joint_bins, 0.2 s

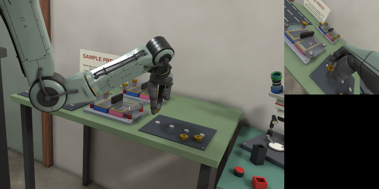R joints 59 8 111 33 -98 -52, 417 -324 82, 1 -1 -100, 100 7 1, 21, tips 19 34 149, 31 73 150, 9 76 150, -13 51 68. Torso joints 667. Camera -491 -542 431, 91 27 -31, 31 -95 8

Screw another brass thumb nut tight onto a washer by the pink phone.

120 127 134 136 114 116 13 128 128 128 128 128 128 128 128 128 128 128 128 128
